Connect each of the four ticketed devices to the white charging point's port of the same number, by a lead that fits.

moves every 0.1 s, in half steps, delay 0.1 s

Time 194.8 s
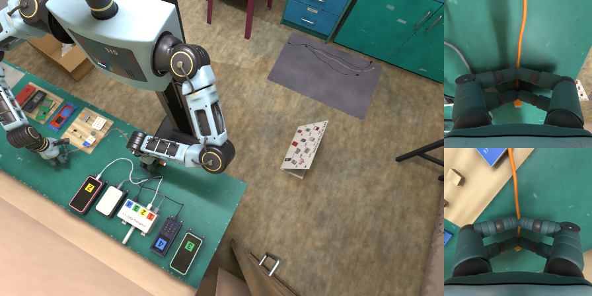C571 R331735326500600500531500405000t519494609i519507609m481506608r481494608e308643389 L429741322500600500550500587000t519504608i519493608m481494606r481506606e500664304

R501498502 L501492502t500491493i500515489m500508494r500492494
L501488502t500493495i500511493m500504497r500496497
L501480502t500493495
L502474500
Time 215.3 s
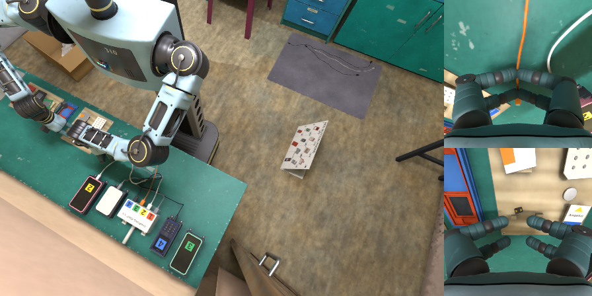C571 R332731353500600500588500453023t519480609i519519609m481520609r481481609e305632410 L380734330499600500524500403000t519505609i519493609m481494608r481506608e450656305

Li500509493
hold
L504498501m500509494
L504494501
L504488499
L507474496500498502500
L515460489499496506500
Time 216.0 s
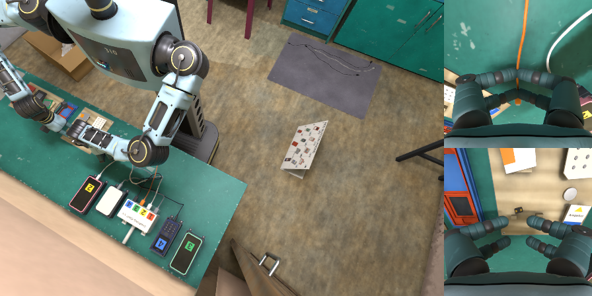C571 R332731353500600500588500453023t519480609i519519609m481520609r481481609e305632410 L381733330500600500524500403000t519505609i519493609m481494609r481506609e450656305

L530446477494492515500r500491493
L546436464490488522500e572464448
L559432453489484530500t500493494i500511491m500510491r500489491
L569430447488482532500t500491493i500513489m500512489r500488489
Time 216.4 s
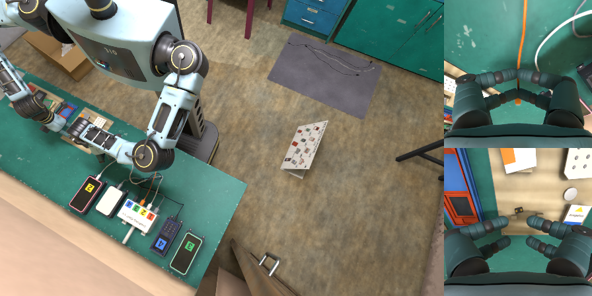C571 R332731353500600500588500453023t519480609i519519609m481520609r481481609e305632410 L384725326493600497527499404000t519505609i519493609m481494609r481506609e457652299

L578436443489480528500t500490492i500515488m500514488r500486488
L584444440490478522500t500489491i500516486m500515486r500485486
L592456436494474515500t500489490i500517484m500516484r500484484
L601466432497470505500t500488490r500483484
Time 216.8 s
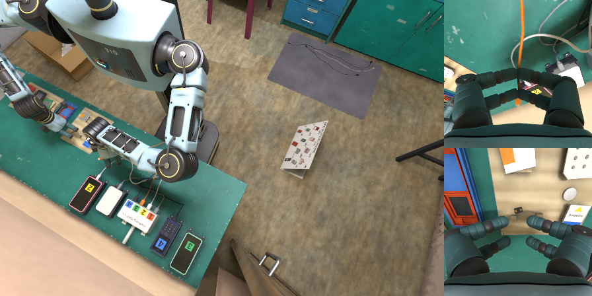C571 R332731353500600500588500453023t519480609i519519609m481520609r481481609e305632410 L395714317477597489538499407000t519505609i519493609m481495609r481506609e476646291

L606474429498468500500t500488489i500518483m500517483
L610478428499468498500r500483483
L610482428497468497500
L612484428497468495500
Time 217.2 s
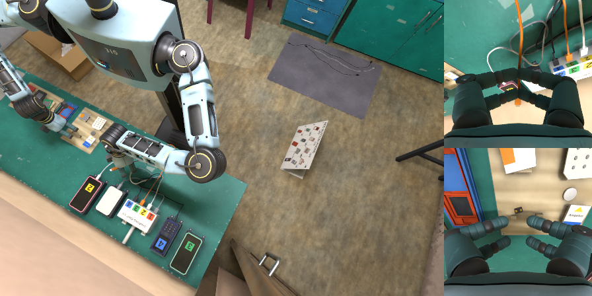C571 R332731353500600500588500453023t519480609i519519609m481520609r481481609e305632410 L411709306477596484553499415000t519505609i519493609m481495609r481506609e496642291

L611490432497468495500
L609496434497468495500e596466536
L608506438497470497500
L606514444497470497500
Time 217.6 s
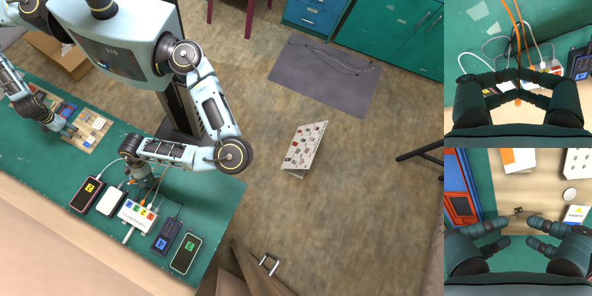C571 R332731353500600500588500453023t519480609i519519609m481520609r481481609e305632410 L429707294482596479567496426000t519505609i519493609m481495609r481506609e513637296

L606520445497470497500
L605524447495470495500t500489490i500517484m500516484r500484484
L605524447495470497500t500490491i500516486m500515486r500485486
L605524447495472497500t500492494i500512491m500511491r500489491
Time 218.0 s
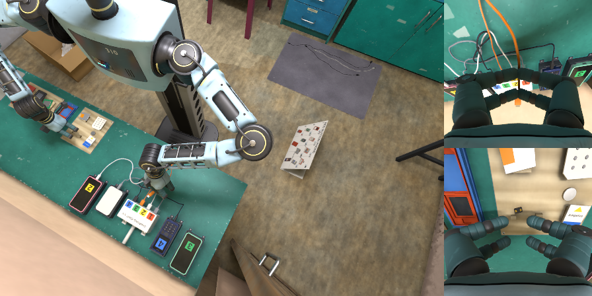C571 R332731353500600500588500453023t519480609i519519609m481520609r481481609e305632410 L446710285487596475578494438000t519505609i519493609m481495609r481506609e526634304

L603526449497474497500t500494495i500509493m500508493r500492493
L598528452501476496500
L589532454509480496500
L580536458516486494500
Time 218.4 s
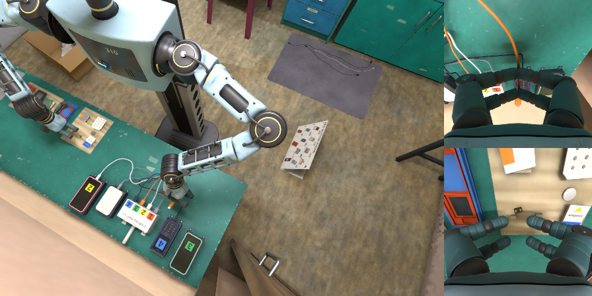C571 R332731353500600500588500453023t519480609i519519609m481520609r481481609e305632410 L463715276492596472587492451000t519505609i519493609m481494609r481506609e534632312

L573538460520490493500
L569540461524492494500t500493495i500511492m500509492r500490492
L564546456529496493500t500494495i500510493m500509493r500491493
L558552448531500493500
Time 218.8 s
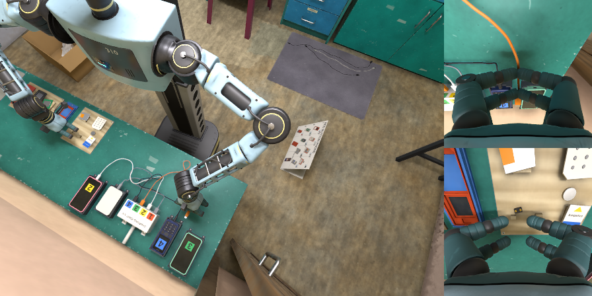C571 R332731353500600500588500453023t519480609i519519609m481520609r481481609e305632410 L476721269497598481590494456000t519505609i519493609m481494609r481506609e536631314

L544558445531504493500t500492494i500511491m500510491r500490491
L531560448526506494500t500491493i500513489m500512490r500488490e441528447
L517548463520506495500t500490492i500515487m500514488r500486488
L509532480t500489491i500516485m500515486r500485486
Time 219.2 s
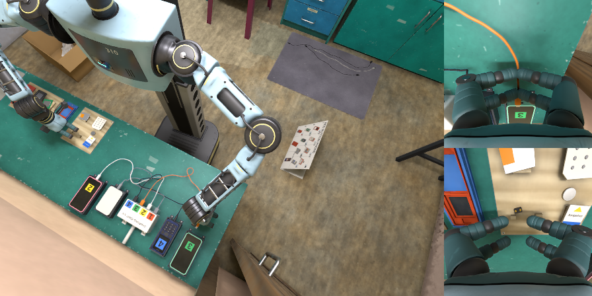C571 R332731353500600500588500453023t519480609i519519609m481520609r481481609e305632410 L484731261501600499589499455000t519505609i519493609m481495609r481506609e529635308

Lt500488489i500518483m500517483r500483483
Li500517484m500516485r500484485
Lt500491493i500514489m500513489r500487489
L500500500t500494495i500510492m500509493r500491493
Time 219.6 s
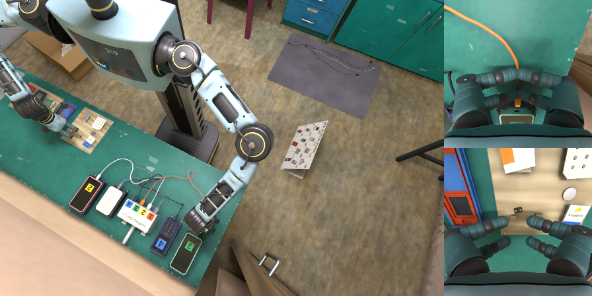C571 R332731353500600500588500453023t519480609i519519609m481520609r481481609e305632410 L485735258502600504588500453000t519505609i519493609m481495609r481506609e525637304

L500500500i500510493
hold
hold
L498494500504500499500
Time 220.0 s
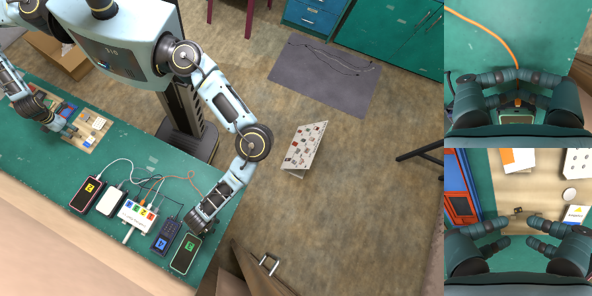C571 R332731353500600500588500453023t519480609i519519609m481520609r481481609e305632410 L485735258502600504588500453000t519505609i519493609m481495609r481506609e525637304

L497490497509500498500
L494486492511500497500
L494486492513500497500
L492490492
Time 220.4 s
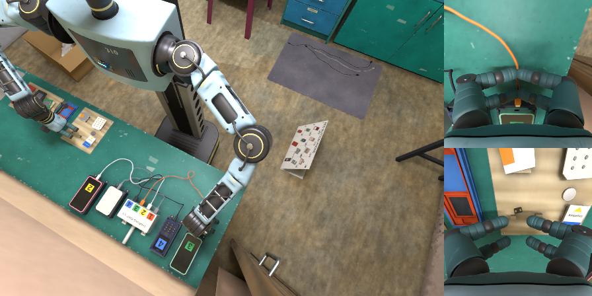C571 R332731353500600500588500453023t519480609i519519609m481520609r481481609e305632410 L485734258504600507588500453000t519505609i519493609m481495609r481506609e524637303

L494498490
L494504490
L496506491
L496508493
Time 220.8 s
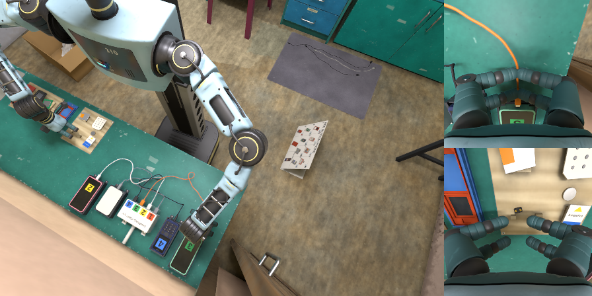C571 R332731353500600500588500453023t519480609i519519609m481520609r481481609e305632410 L484733256504599512588502453000t519505609i519493609m481494609r481506609e521638301

L494506492
hold
L497502495t500493495i500511492m500510492r500490492
L497498495t500492493i500512489m500511490r500489490
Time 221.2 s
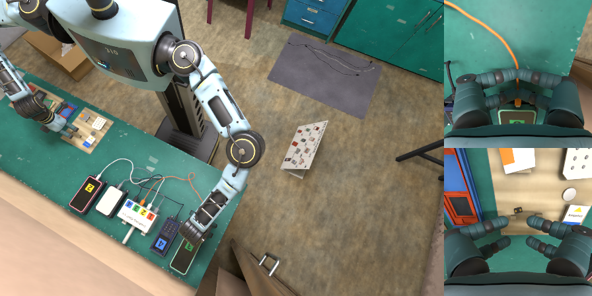C571 R332731353500600500588500453023t519480609i519519609m481520609r481481609e305632410 L483734255504599512588502453000t519505609i519493609m481494609r481506609e519639300

L496496493t500491492i500514487m500513488r500487488
L496496493t500490491i500516486m500515487r500485487
Lt500489490i500517484m500516485r500484485
Lt500488489i500519482m500518483r500482483
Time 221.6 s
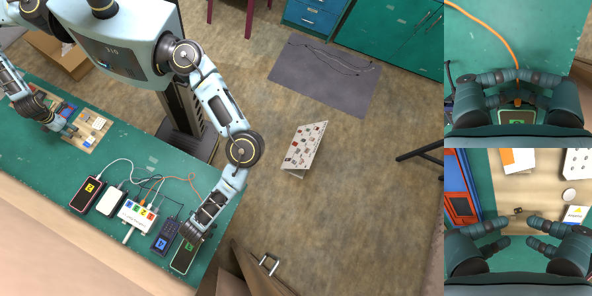C571 R332731353500600500588500453023t519480609i519519609m481520609r481481609e305632410 L483734255504599512588502453000t519505609i519493609m481495609r481506609e519639300

Lm500518482
hold
Lr500483482
hold
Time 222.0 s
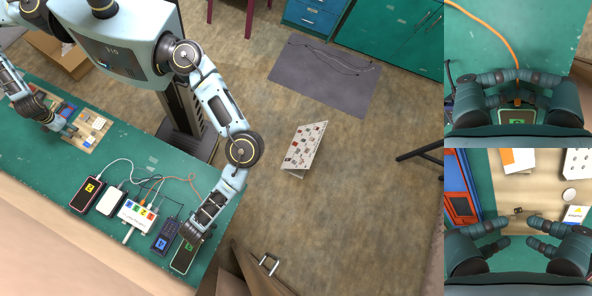C571 R332731353500600500588500453023t519480609i519519609m481520609r481481609e305632410 L483734254504599511588502453000t519505609i519494609m481494609r481505609e519639300

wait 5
L496498493
L494498490
L490498483
L489496479
L487496476
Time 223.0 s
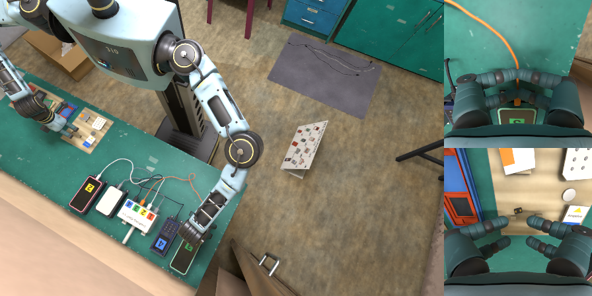C571 R332731354500600500588500453023t519480609i519519609m481520609r481481609e305632410 L483734254504599512588502453000t519505609i519494609m481494609r481505609e518639300

L489496479
L489496479
L489496479
L489496479
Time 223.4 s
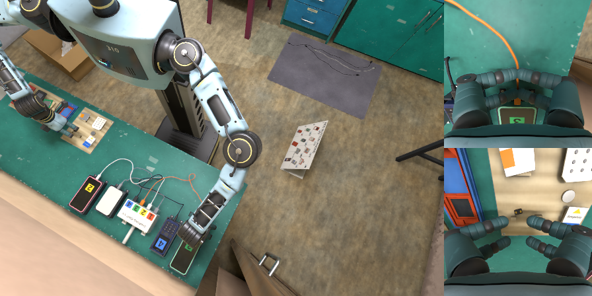C571 R333730354500600500588500453023t519480609i519519609m481520609r481481609e305632410 L482734253505599512588501453000t519505609i519494609m481494609r481505609e517640299

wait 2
L492496484
L494496490
L499496498
L503498505
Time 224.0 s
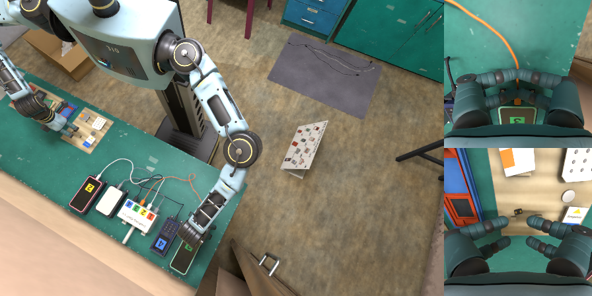C571 R333730354500600500588500453023t519480609i519519609m481520609r481481609e305632410 L482734254505599511588501453000t519505609i519494609m481494609r481505609e517639299

hold
hold
L500496502
L498496500
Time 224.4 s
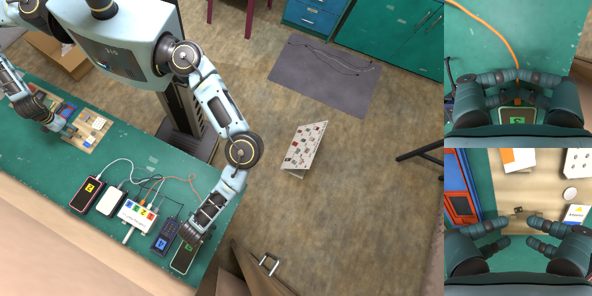C571 R332731353500600500588500453023t519480609i519519609m481520609r481481609e305632410 L482734254504599511588501453000t519505609i519494609m481494609r481505609e519639300

Lt500490491i500515486m500515486r500485486
Lt500492494i500512490m500511490r500489490
L500498500i500511491m500511491r500490491
Lt500491493i500513489m500513489r500488489
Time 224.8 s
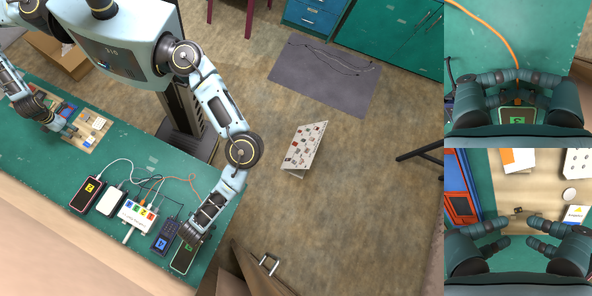C571 R332731353500600500588500453023t519480609i519519609m481520609r481481609e305632410 L482734254504599511588502453000t519505609i519493609m481494609r481505609e519639300

Lt500490492i500515487m500514487r500486487
Lt500489490i500516485m500516485r500485485
Lt500491492i500514487m500513487r500487487
Lt500502497i500503494m500502494r500498494
Lt500513500i500489499m500488499r500512499
Lt500517500i500483500m500483500r500518500
Lt500515502m500482502r500518502
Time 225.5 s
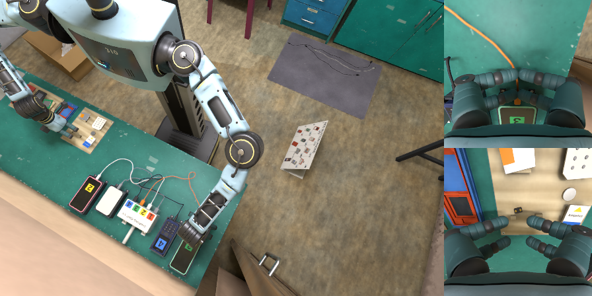C571 R332731353500600500588500453023t519480609i519519609m481520609r481481609e305632410 L482734253504599511588502453005t519511608i519490607m481490607r481509607e519639300

Lm500489502r500511502
Lm500496501
Lm500499500r500501500
L500496502
L500492502
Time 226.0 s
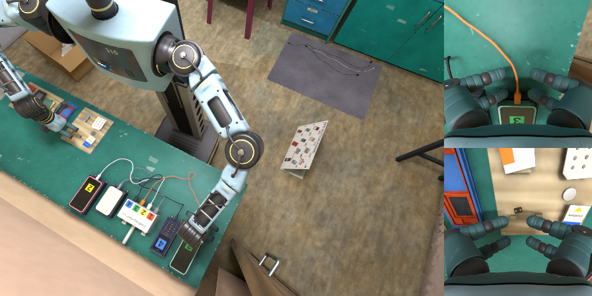C571 R332731353500600500588500453023t519480609i519519609m481520609r481481609e305632410 L482734253504599511588502453030t519523609i519477609m481477609r481523609e519639300

L500482502
L501466502
L494456509496500501500
L481450518489500503500
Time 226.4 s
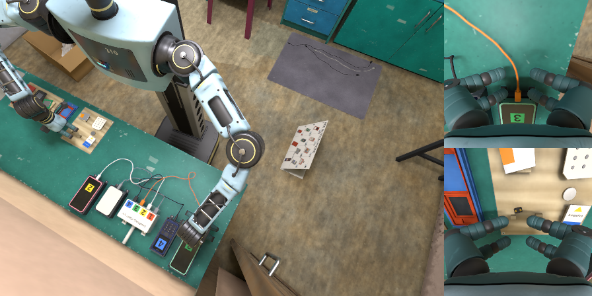C571 R332731353500600500588500453023t519480609i519519609m481520609r481481609e305632410 L482731254504599511588502453030t519523609i519477609m481477609r481523609e520638300

L458458539475502510500
L429468565459504517500
L403480586443506523500e552482541
L385488602436508528500
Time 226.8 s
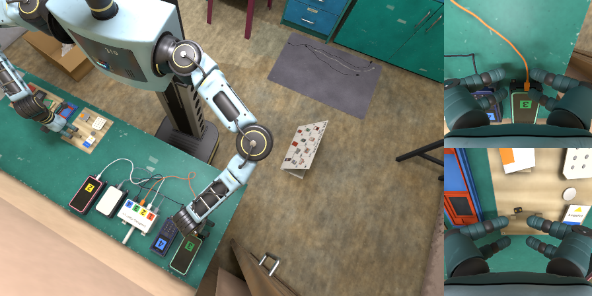C571 R332731353500600500588500453023t519480609i519519609m481520609r481481609e305632410 L477725258501600499588499452030t519523609i519477609m481477609r481523609e526634305

L372488611435510531500
L367488614441510533500
L365482615458510531500
L367480616479510526500
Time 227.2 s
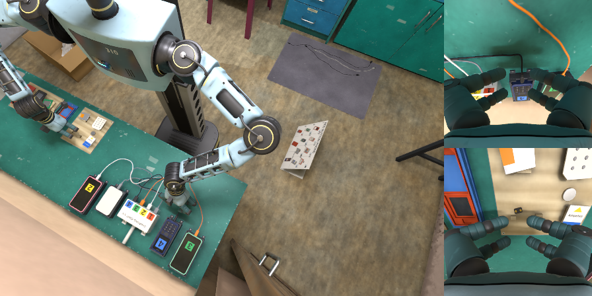C571 R332731353500600500588500453023t519480609i519519609m481520609r481481609e305632410 L457723273487592464586493449030t519523609i519477609m481477609r481523609e530636308

R502502500500498500500 L369478616499512522500
R502510500 L373478617514512518500e420544456
R502520499500496500500 L380480615521514513500e412538456
R500532498500494500500 L388480607524514512500
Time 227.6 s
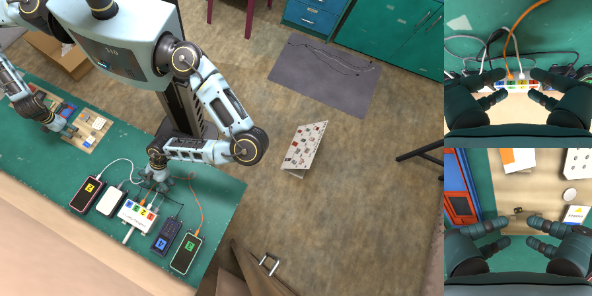C571 R332731353500600500589500454023t519480609i519519609m481520609r481481609e305632409 L435720292473587460583501445030t519523609i519477609m481477609r481523609e521644303

R500538498 L408484589520512509500
R502538499500496500500 L435488564515508508500
R502530500 L463494541
R504522501
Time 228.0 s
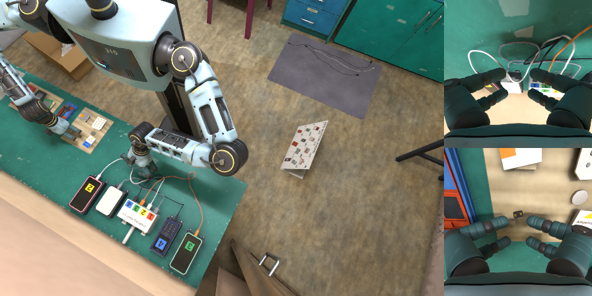C571 R332737353500600500590500456023t519480609i519519609m481520609r481481609e305634406 L419717307466590472579511440030t519523609i519477609m481477609r481523609e508649298

hold
R502506500 L500500502
hold
Ri500501500r500499500
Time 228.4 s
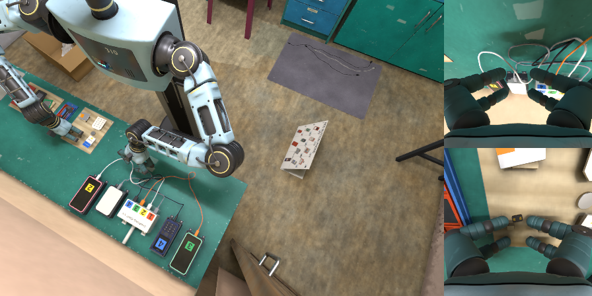C571 R332740352500600500590500457023t519480609i519519609m481520609r481481609e306635404 L417717310465590473579513440030t519523609i519477609m481477609r481523609e505651297

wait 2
Rt500505501i500496501m500496501r500504501 L502498500
hold
Ri500496501m500496501r500505501
Rt500505500i500495500m500495500r500505500
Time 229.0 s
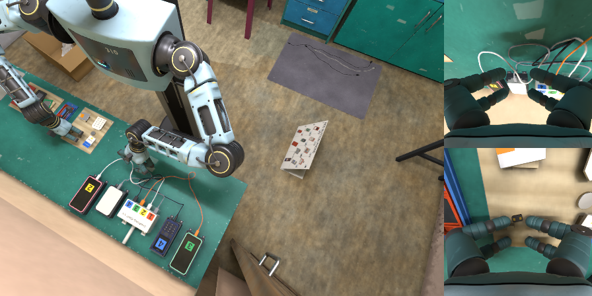C571 R332740352500600500590500457017t519484609i519517609m481517609r481483609e306635404 L417717310464590473579513440030t519523609i519477609m481477609r481523609e505651297

Rt500505500i500495500m500495500r500505500
Rt500505500i500495500m500495500r500505500
R501502502t500505500i500495500m500495500r500505500
Rt500499500i500501500m500495500r500505500
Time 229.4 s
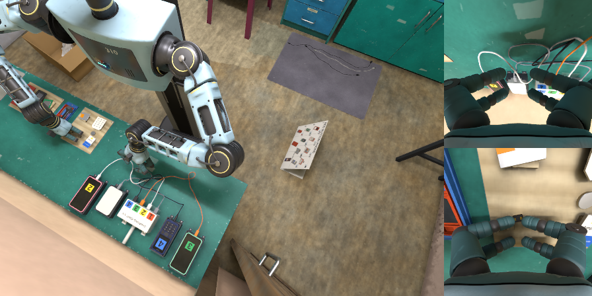C571 R332740352500600500590500457008t519489609i519512609m481512609r481489609e306635404 L417717310464590473579513440030t519523609i519477609m481477609r481523609e505651297

Rm500495500r500505500
Rm500495500r500505500
Rt500501500i500499500m500500499r500500499
Rt500503499i500496499m500498498r500502498
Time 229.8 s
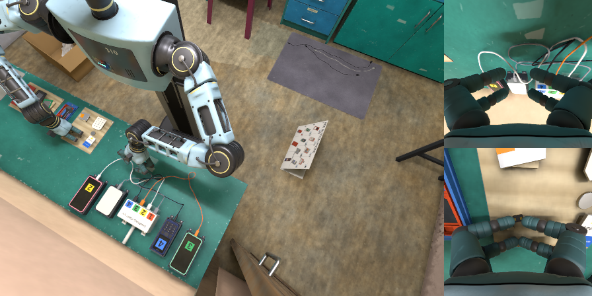C571 R332740352500600500590500457009t519488609i519513609m481507609r481494609e306635404 L417717310464590473579513440030t519523609i519477609m481477609r481523609e506651297

R501500502i500495498
R501496502
R501492502t500502499
R500488502
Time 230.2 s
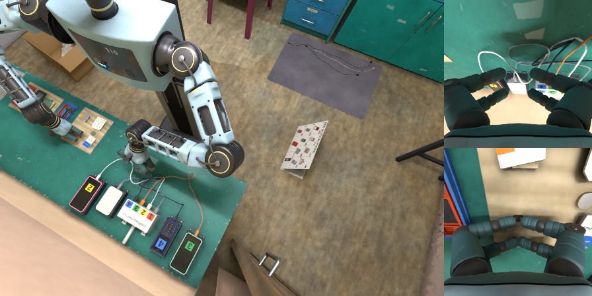C571 R332740353500600500590500457005t519490608i519511608m481507608r481494608e306635404 L417717310464590473579513440030t519523609i519477609m481477609r481523609e506651297

R501482502r500503498
R502480500
R502482500
hold
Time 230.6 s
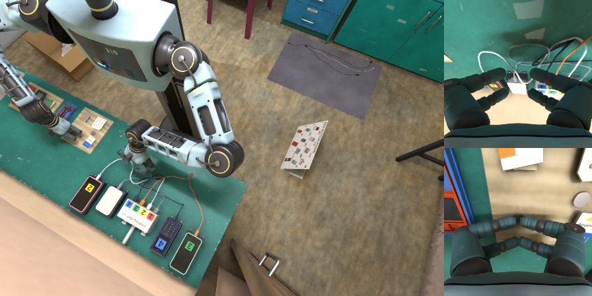C571 R332737353500600500590500457005t519490608i519511608m481507608r481494608e305634406 L416717310464590473579513440030t519523609i519477609m481477609r481523609e506651297

hold
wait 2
R500498500
R496498499500502500500
R491498496
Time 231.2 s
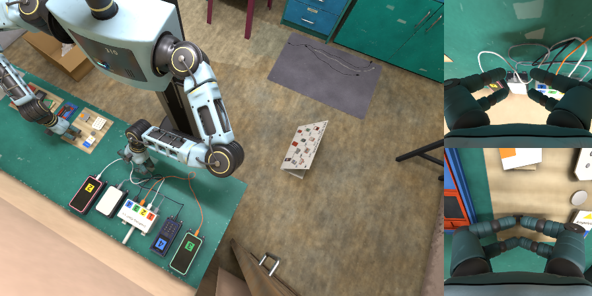C571 R332736352500600500590500457005t519490608i519511608m481507608r481494608e305634406 L416717310464590473579513440030t519523609i519477609m481477609r481523609e506651297

R487500495500504500500
R485500494498506500500
R485502494
R489504495
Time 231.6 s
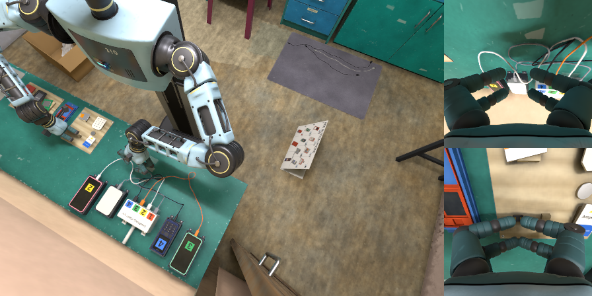C571 R330736351500600500589500454005t519490608i519511608m481507608r481494608e305634406 L416717310464590473579513440030t519523609i519477609m481477609r481523609e506651297

R494506499e498496489
R498506500
R500504500
hold
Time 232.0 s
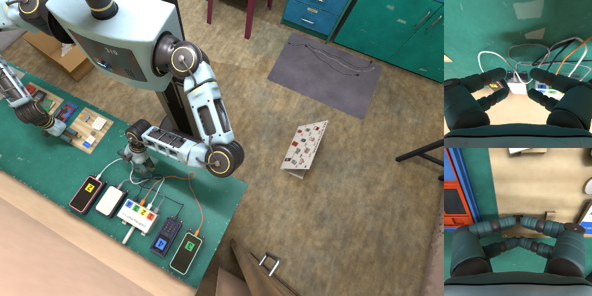C571 R328737351500600500589500454005t519490608i519511608m481507608r481494608e305633406 L416717310464590473579513440030t519523609i519477609m481477609r481523609e506650297

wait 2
Rt500502499r500502499
Rt500501500i500499500m500499500r500501500
Rt500499500i500501500m500501500r500499500
Rt500496500i500503500m500503500r500497500
Rt500494500i500506500m500506500r500495500
Rt500489500i500512500m500514500r500485500
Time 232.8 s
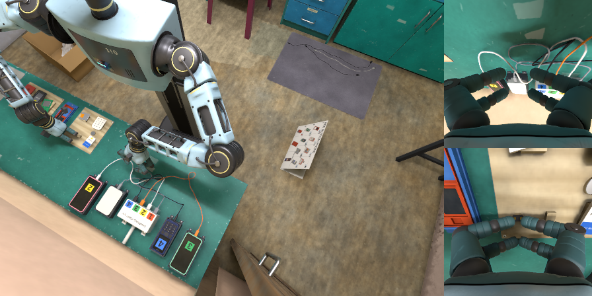C571 R329738351500600499589500454009t519488608i519512608m481509608r481492608e305633405 L416717310464590473579513440030t519523609i519477609m481477609r481523609e506650297

Rm500513501r500486501
Ri500507500r500488500
Rm500505500r500494500
Rt500499501
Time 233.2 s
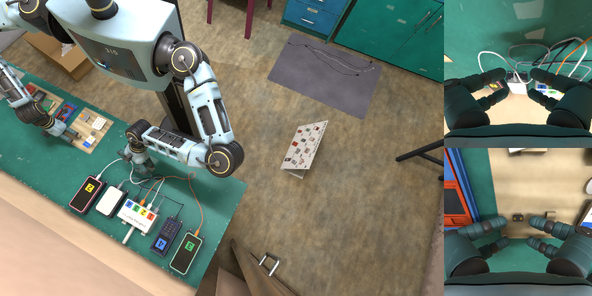C571 R329738351500600499589500454028t519478608i519522609m481521609r481479609e305633405 L416717310464590473579513440030t519523609i519477609m481477609r481523609e506650297

L500500502
R502496500 L492500506
R502490500 L480500514500496498500
R502476500 L450502527499490496500
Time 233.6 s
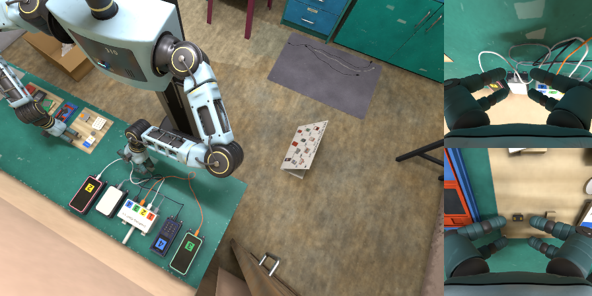C571 R329737351500600499589500454030t519477609i519523609m481523609r481477609e305633405 L416717310465590473579513440030t519523609i519477609m481477609r481523609e505651297

R503464495497500497500 L419504544496484493500
R507454479488500491500 L391504560494478490500e331556508
R515448456476498482500 L372504568493474488500e310554528
R524446426458494469500 L368506571490474489500e309546548
